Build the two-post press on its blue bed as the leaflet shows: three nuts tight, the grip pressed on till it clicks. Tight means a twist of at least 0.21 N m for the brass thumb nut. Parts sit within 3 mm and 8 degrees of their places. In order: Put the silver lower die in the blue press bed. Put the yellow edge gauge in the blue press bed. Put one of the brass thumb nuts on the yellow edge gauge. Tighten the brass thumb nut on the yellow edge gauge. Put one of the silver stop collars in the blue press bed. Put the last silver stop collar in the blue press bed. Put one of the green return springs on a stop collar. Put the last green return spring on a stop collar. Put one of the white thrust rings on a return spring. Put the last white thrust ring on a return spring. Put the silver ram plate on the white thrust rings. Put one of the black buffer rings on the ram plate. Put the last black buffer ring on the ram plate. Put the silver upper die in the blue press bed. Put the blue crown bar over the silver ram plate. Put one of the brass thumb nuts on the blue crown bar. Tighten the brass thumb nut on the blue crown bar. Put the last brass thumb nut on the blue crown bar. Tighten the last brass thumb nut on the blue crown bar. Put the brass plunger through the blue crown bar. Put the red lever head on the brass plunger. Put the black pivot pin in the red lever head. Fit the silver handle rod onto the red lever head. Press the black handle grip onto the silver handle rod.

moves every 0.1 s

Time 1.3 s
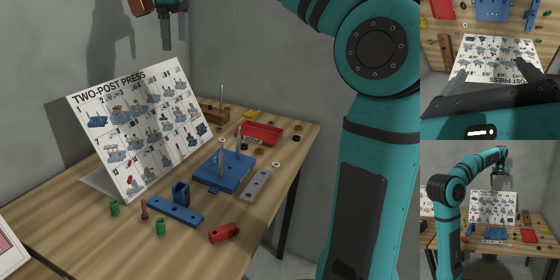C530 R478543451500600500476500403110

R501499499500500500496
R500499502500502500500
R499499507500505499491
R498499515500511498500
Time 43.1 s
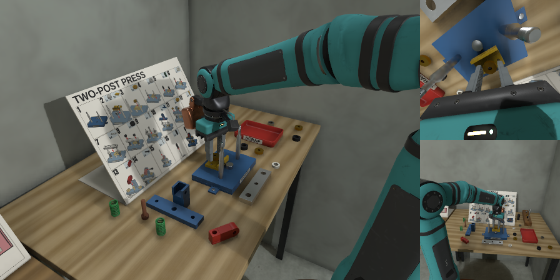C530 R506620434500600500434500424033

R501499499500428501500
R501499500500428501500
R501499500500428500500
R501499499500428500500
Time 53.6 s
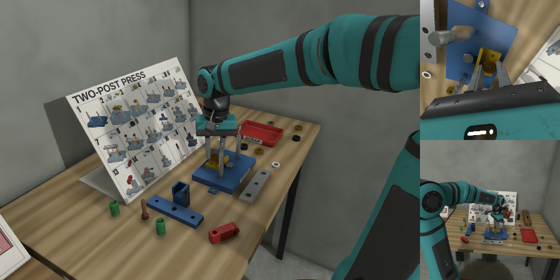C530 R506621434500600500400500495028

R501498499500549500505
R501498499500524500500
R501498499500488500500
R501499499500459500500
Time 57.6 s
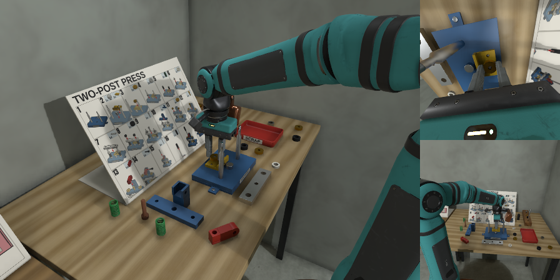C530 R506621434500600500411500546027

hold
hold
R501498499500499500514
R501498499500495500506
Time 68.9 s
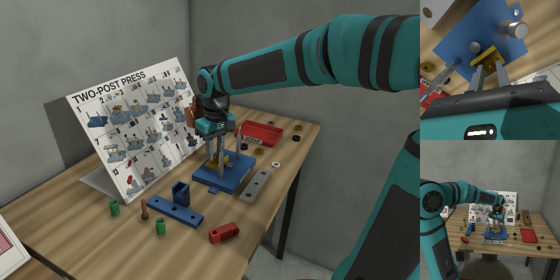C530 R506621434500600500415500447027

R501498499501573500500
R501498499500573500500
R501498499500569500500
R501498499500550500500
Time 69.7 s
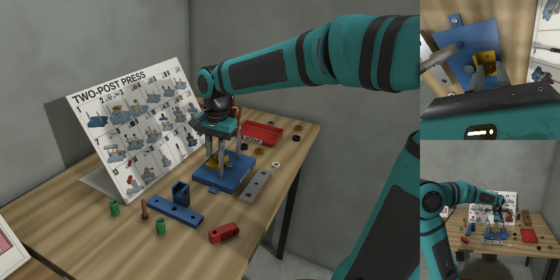C530 R506621434499600500412500547027

hold
R501498499500499499515
R501498499500494499506
R501498499500476500500
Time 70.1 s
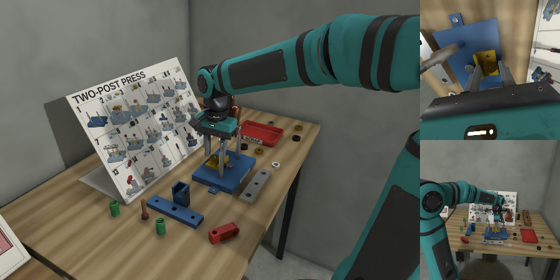C530 R506620434500600500410500545033

R501499500500455500500
R501499500500439500500
R501499499500432500500
R501499499500429500500
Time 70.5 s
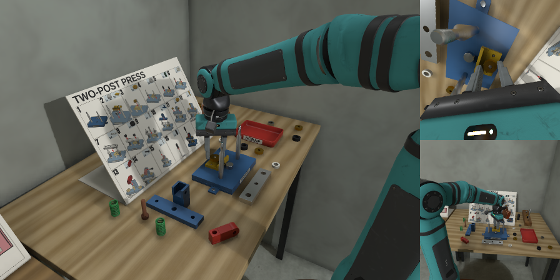C530 R506620434500600500400500493033

R501499499500429501500
R501499499500428501500
R500499499500428501500
R500499499500428500500
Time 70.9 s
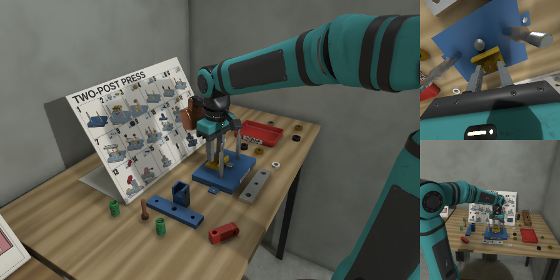C530 R506621434500600500434500425033

R500499499500432500500
R501502499500450500500
R501505499500471500467
R501505499500489500500
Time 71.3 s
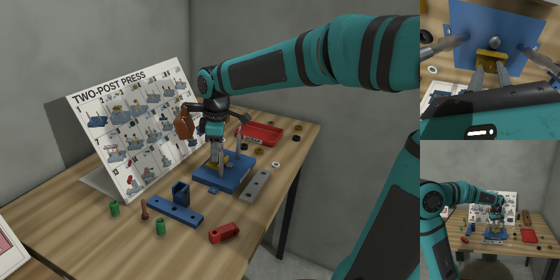C530 R506621434500600500491500400029

R501504499500499500500
hold
R501504499500504500500
R501504499500517500500
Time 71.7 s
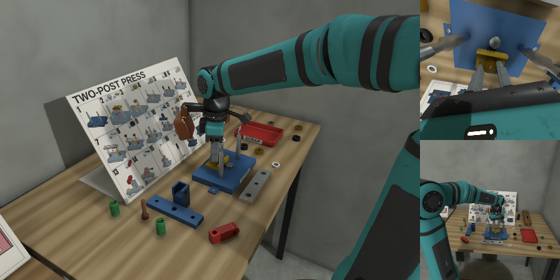C530 R506621434500600500490500401029

R501504499500533500500
R501504499500547500500
R501504499500550500500
R501504499500538500500
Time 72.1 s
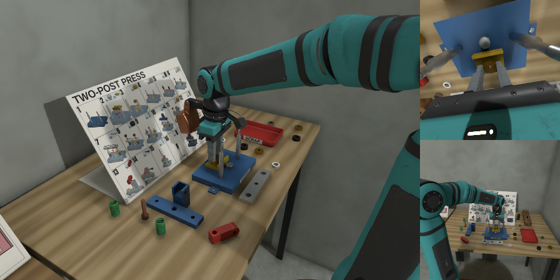C530 R506621434500600500453500412029

R501504499500523500500
hold
hold
hold
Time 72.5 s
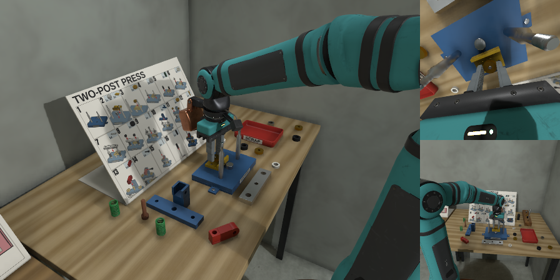C530 R506621434500600500437500423028

hold
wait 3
R501504499500515500500
R501504499500527500500
R501504499500528500500
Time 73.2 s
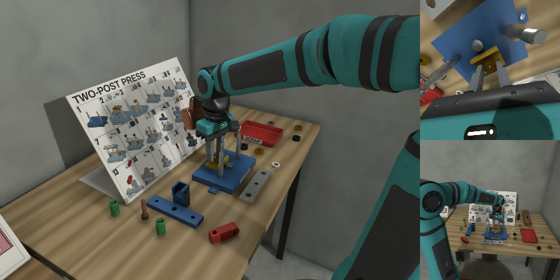C530 R506621434500600500425500433028

hold
hold
hold
hold
hold
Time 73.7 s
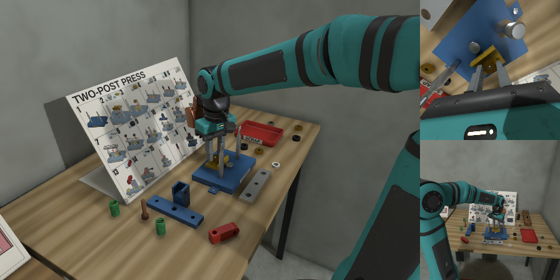C530 R506621434500600500419500442029

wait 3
R501504499500500500515
R501504499500496500504
R501504499500483500500
R501499499500468500500
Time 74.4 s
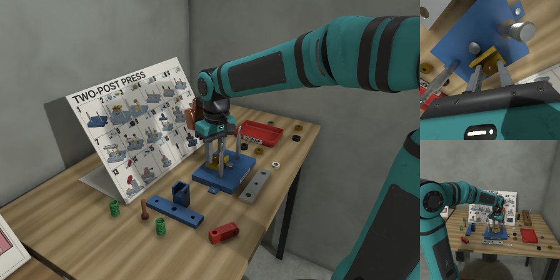C530 R506622434500600500420500440033

R501498499500456500500
R500498500500451500500
R500499500500449500500
R500499499500451500467
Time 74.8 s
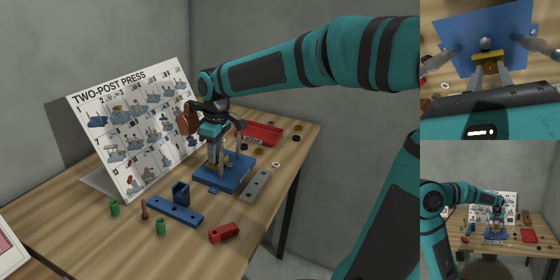C530 R506622434500600500461500408033

R501499499500465500500
hold
hold
R501499499500501500500
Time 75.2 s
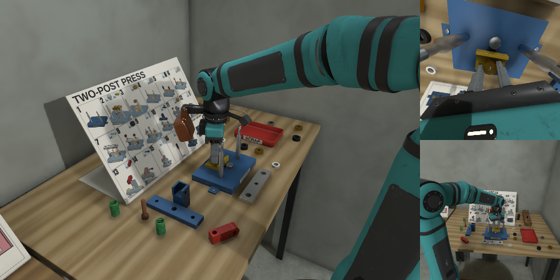C530 R506622434500600500490500400028

R501499499500517500500
R501499499500533500500
R501499499500546500500
R501499499500549500500
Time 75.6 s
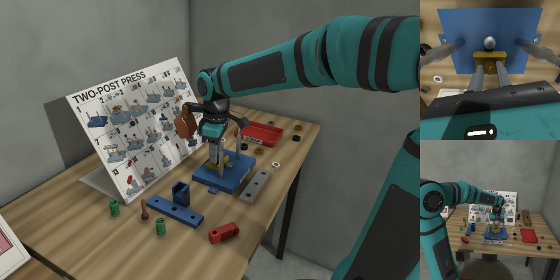C530 R506622434500600500464500407028

R501499499500537500500
hold
hold
hold
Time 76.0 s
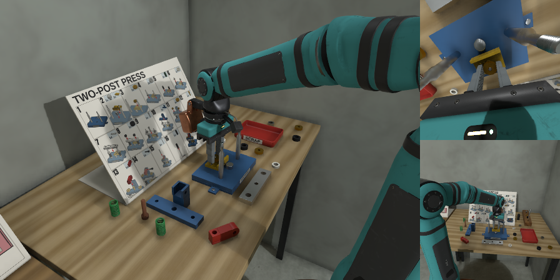C530 R506622434500600500437500422028

hold
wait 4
R501499499500515500500
R501499499500527500500
R501499499500527500500
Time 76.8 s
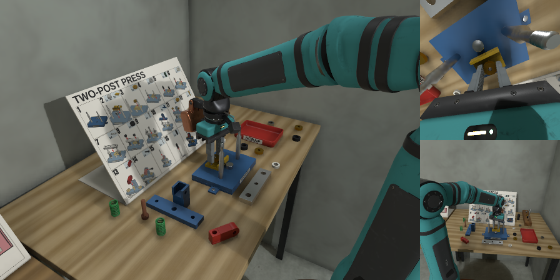C530 R506622434500600500428500430027

hold
hold
hold
R501498500501501500500
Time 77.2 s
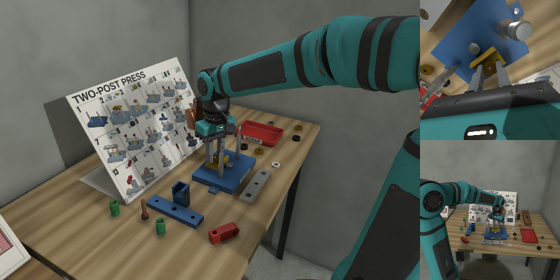C530 R506622434500600500419500442027

hold
hold
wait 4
R501498500500499500514
R501498500500496500506
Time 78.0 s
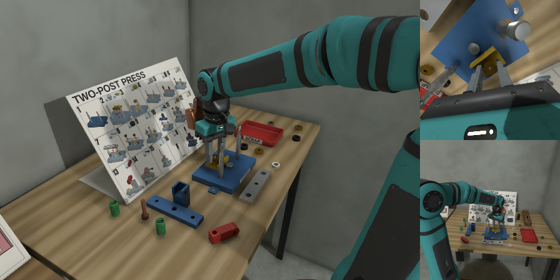C530 R506622434500600500419500442041

R500499499500483500500
R500499499501468500500
R500499499501456500500
R501499499500450500500
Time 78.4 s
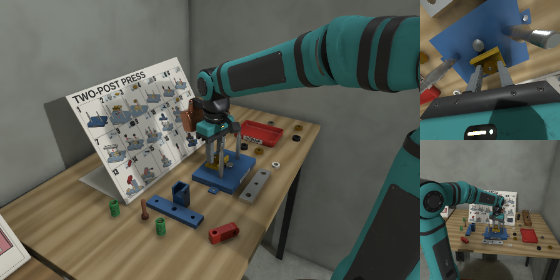C530 R506622434500600500437500423033

R501499499500448500500
R501499499500451500467
R501499499500465501500
hold
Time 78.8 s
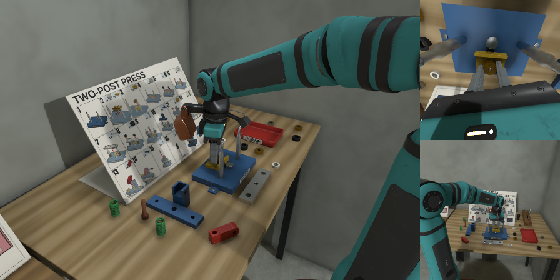C530 R506622434500600500484500401027

hold
R500499499500501500500
R500499499500517500500
R500499499500533500500
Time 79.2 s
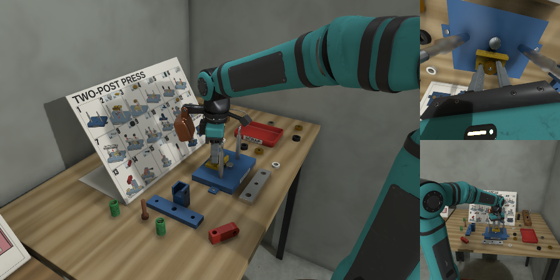C530 R506622434500600500487500401027

R500499499500546500500
R500499499500549500500
R500499499500537500500
hold
